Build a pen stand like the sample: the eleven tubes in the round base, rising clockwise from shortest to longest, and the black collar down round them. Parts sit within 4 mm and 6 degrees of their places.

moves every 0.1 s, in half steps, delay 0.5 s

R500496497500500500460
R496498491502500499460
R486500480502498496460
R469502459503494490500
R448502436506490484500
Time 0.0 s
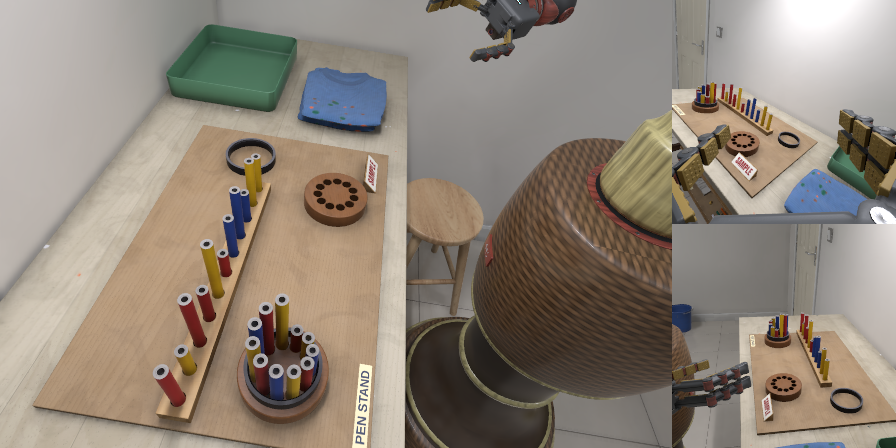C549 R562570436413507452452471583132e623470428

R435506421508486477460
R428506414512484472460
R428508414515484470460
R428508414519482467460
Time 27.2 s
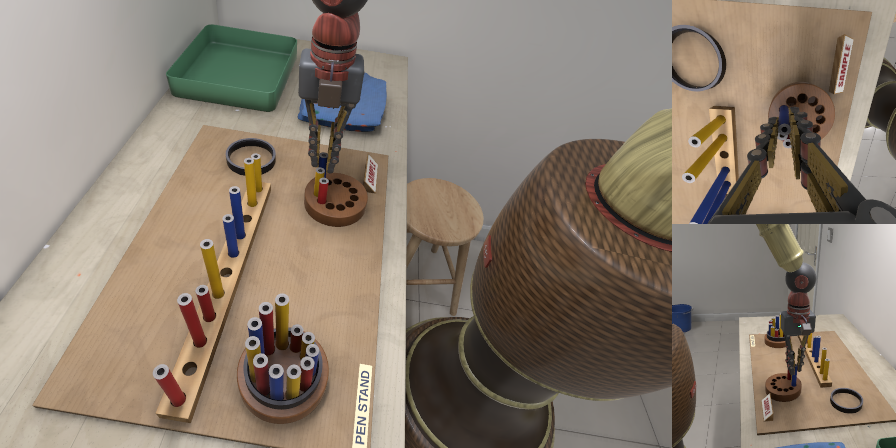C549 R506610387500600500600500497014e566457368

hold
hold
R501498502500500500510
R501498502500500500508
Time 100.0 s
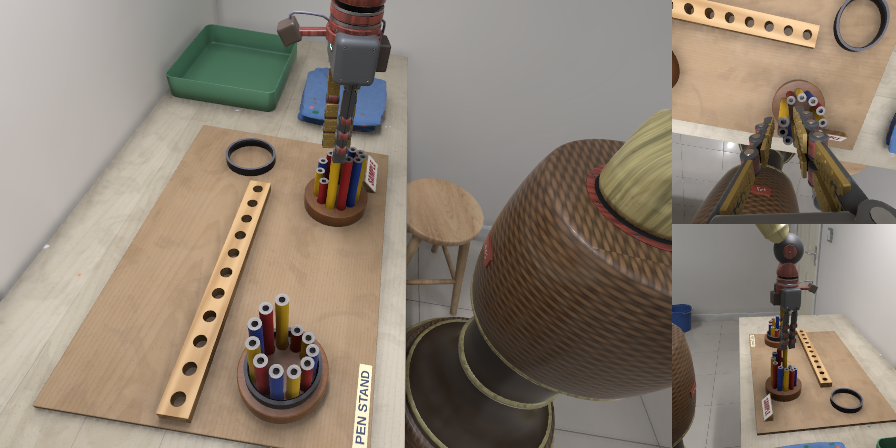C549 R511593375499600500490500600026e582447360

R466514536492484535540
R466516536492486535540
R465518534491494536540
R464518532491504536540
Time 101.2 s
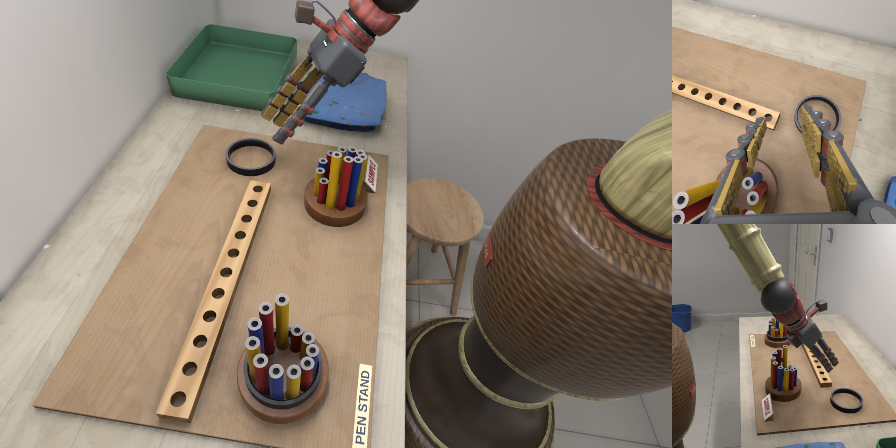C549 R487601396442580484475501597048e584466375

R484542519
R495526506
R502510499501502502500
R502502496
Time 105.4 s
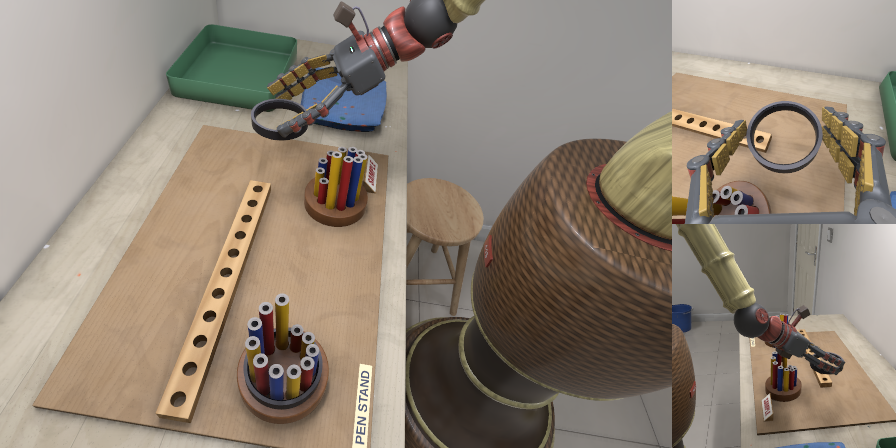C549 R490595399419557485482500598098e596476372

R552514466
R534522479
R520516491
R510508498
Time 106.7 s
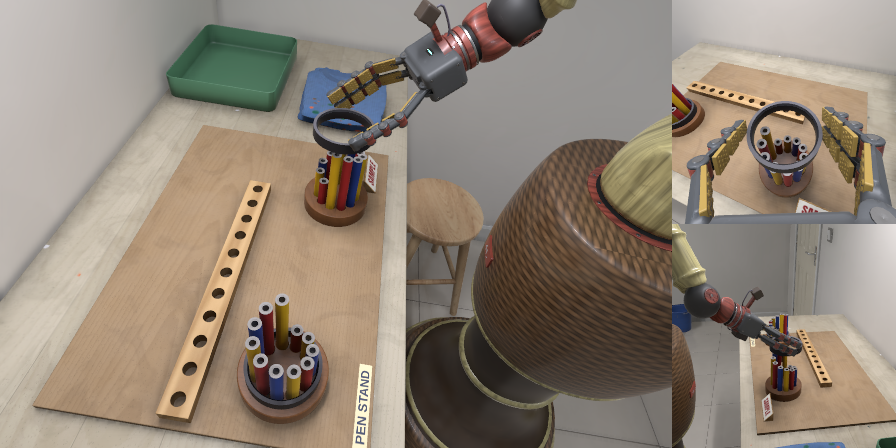C549 R515589383421558480476500597098e617465358

R503550500e468530527
R503554500e456526535
R503556500e451526539
R503554500e450528540
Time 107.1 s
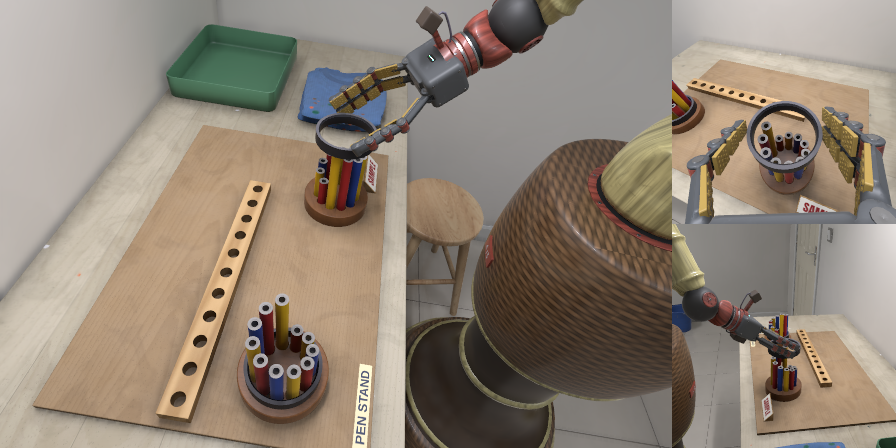C549 R516591383421558480476500597098e616466359

R503552500e451528539
R504548502e455530537
R503544500e456528535
R503538500e460526533
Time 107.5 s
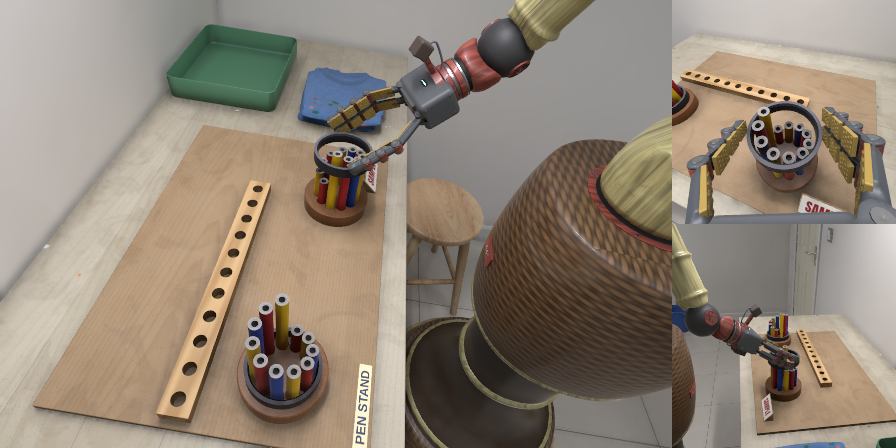C549 R516602383421557480475500597098e610471364

R503530500e468524525
R503522500e480520517
R504514499e485514510
R502506499e487508509
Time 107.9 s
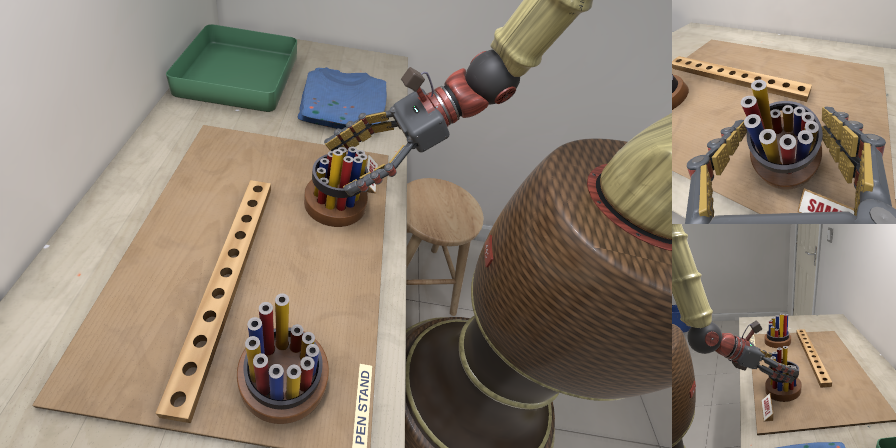C549 R516613383421557480475500597098e600477372

Re490504507
hold
hold
hold
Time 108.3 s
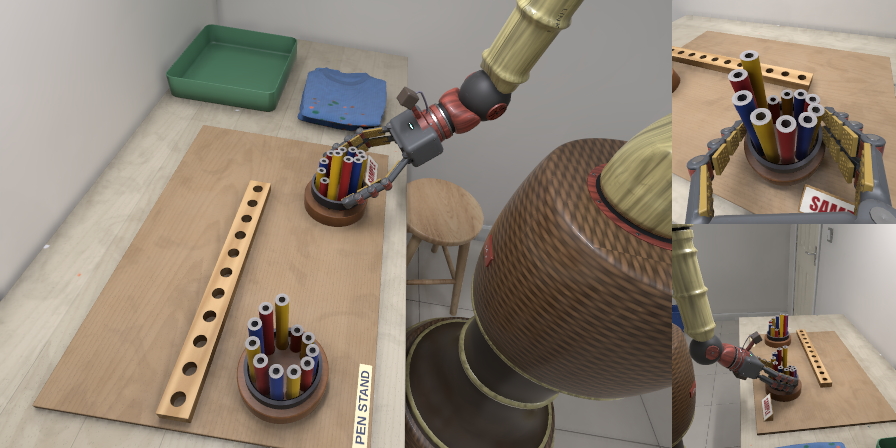C549 R516620383421557480475500597098e594481377

R503496500500500500510
hold
hold
hold
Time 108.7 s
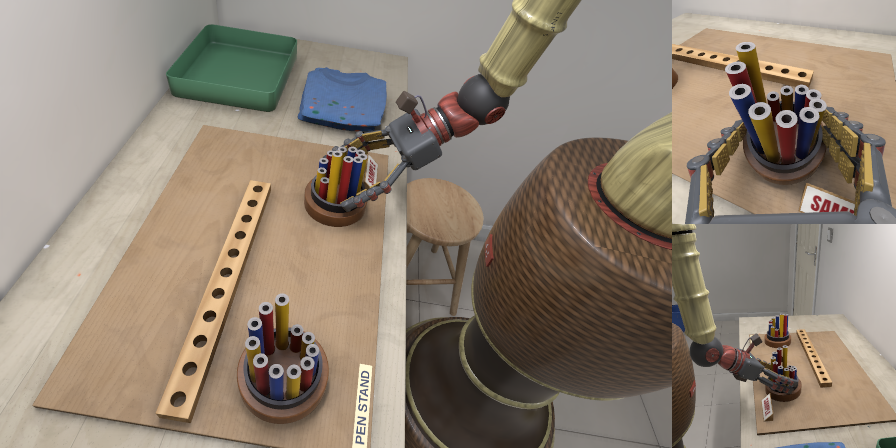C549 R516622383421557480476500597098e592482379

hold
hold
R502498499
hold
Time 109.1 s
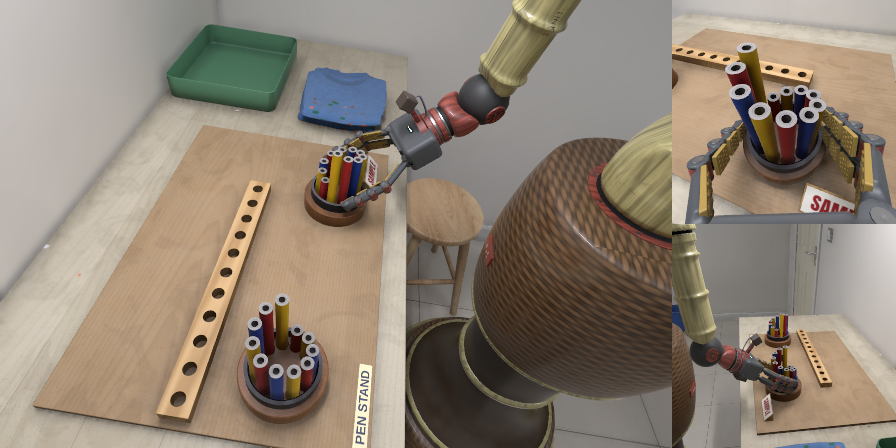C549 R516621383421557480476500597098e593482379

R508492501500500500510
R519484503
R541468510
R563452517
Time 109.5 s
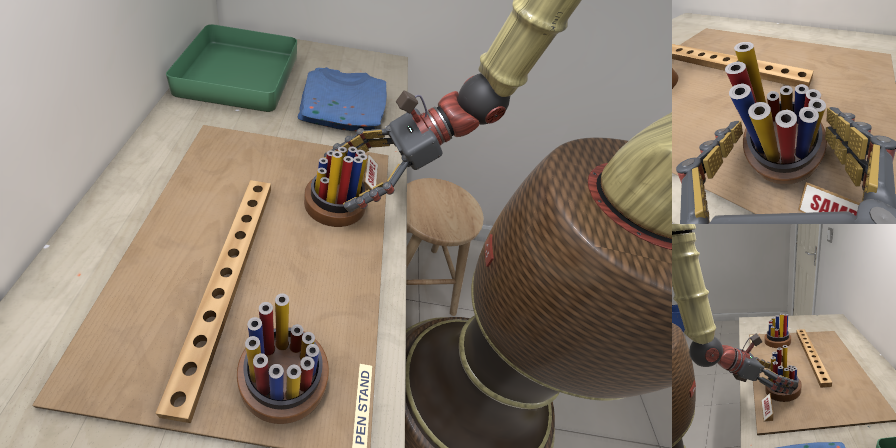C549 R516621383421557480476500597108e593482379

R575442520
R575444520
R560456516
R540470511
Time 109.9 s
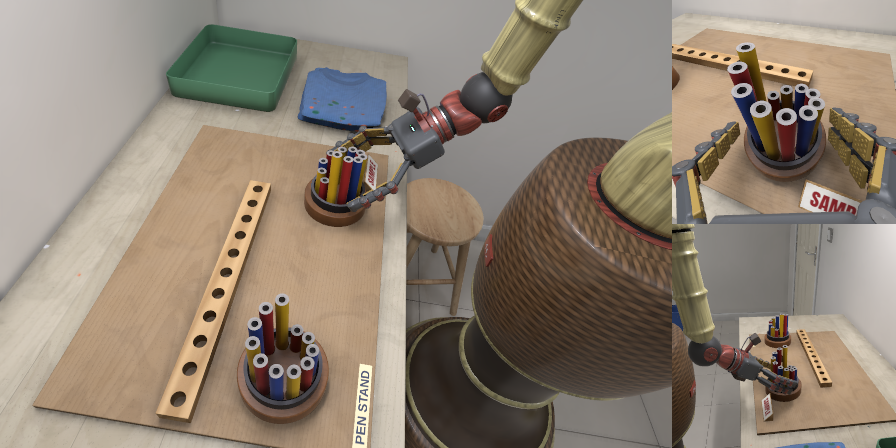C549 R517621383421558480476500597114e594481379

R521484505500498500500
hold
hold
R503496500
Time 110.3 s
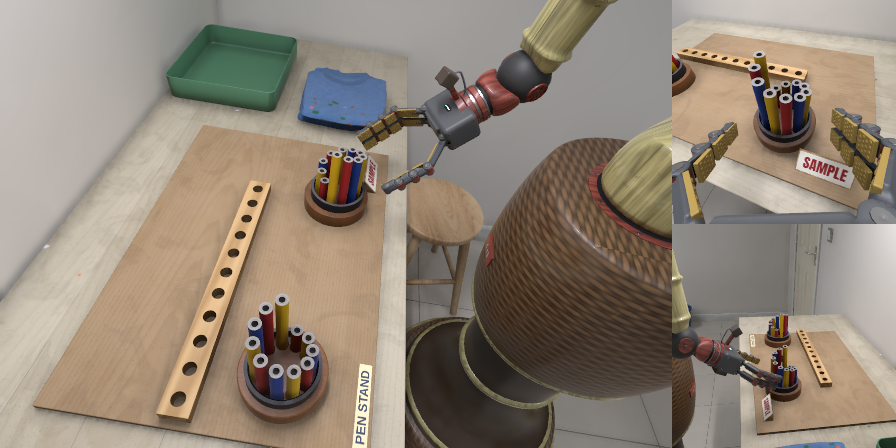C549 R532610387420557481476500597118e605471377

R503496500
hold
hold
hold
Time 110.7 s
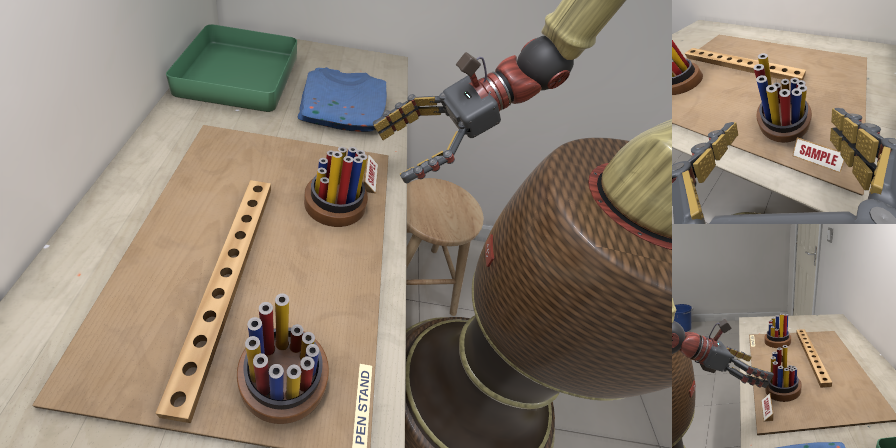C549 R537607388421557480475500597118e609468377

hold
hold
hold
hold
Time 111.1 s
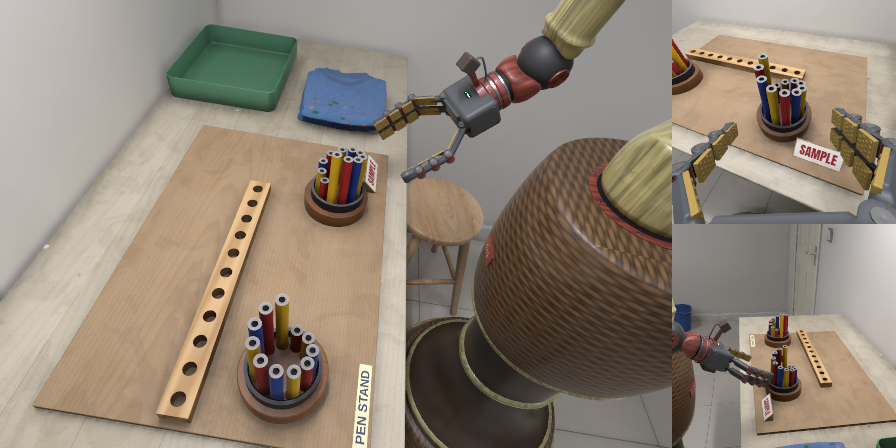C549 R537607388421557480475500597118e609468377

hold
hold
hold
hold
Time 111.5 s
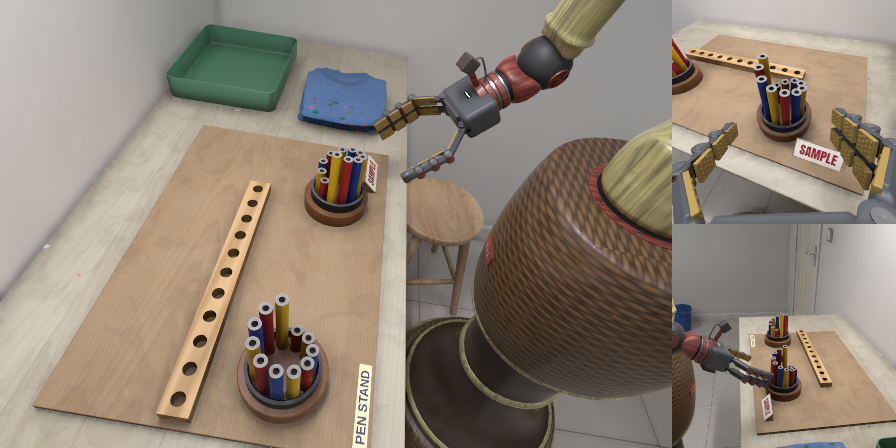C549 R537607388421557480475500597118e609468377

hold
hold
hold
hold
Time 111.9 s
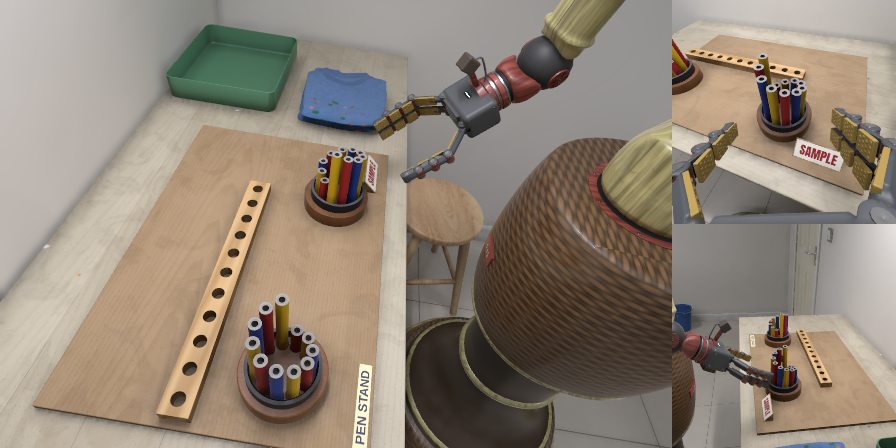C549 R537607388421557480475500597118e609468377

done
